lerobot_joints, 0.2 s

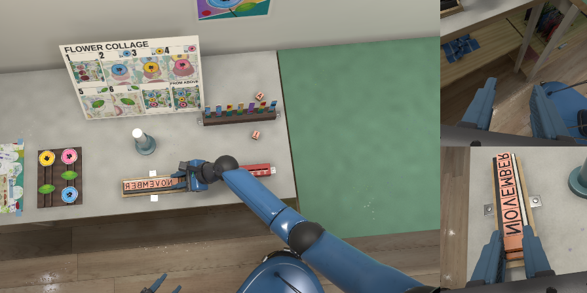R joints 7 25 48 47 -51 105, 674 -161 55, 52 51 -69, 70 -71 0, 25. L joints 5 6 86 47 -94 88, 477 89 114, 1 -73 -68, -100 -2 0, 44. Torso joints 845. Base. Camera 428 -84 1383, 15 -19 -97, -77 -63 0
{"right_j1.pos": 7.0, "right_j2.pos": 25.4, "right_j3.pos": 47.6, "right_j4.pos": 47.1, "right_j5.pos": -50.6, "right_j6.pos": 104.7, "right_grip.pos": 27, "left_j1.pos": 5.3, "left_j2.pos": 6.3, "left_j3.pos": 85.7, "left_j4.pos": 47.1, "left_j5.pos": -94.5, "left_j6.pos": 88.4, "left_grip.pos": 47, "t1.pos": 845.0, "forward.pos": 0.0, "left.pos": 0.0, "turn_left.pos": 0.0}

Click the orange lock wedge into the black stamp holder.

{"right_j1.pos": 7.0, "right_j2.pos": 26.0, "right_j3.pos": 45.3, "right_j4.pos": 48.1, "right_j5.pos": -49.5, "right_j6.pos": 103.0, "right_grip.pos": 15, "left_j1.pos": 5.3, "left_j2.pos": 6.3, "left_j3.pos": 85.6, "left_j4.pos": 47.1, "left_j5.pos": -94.5, "left_j6.pos": 88.4, "left_grip.pos": 47, "t1.pos": 845.0, "forward.pos": -0.1, "left.pos": 0.0, "turn_left.pos": 0.0}
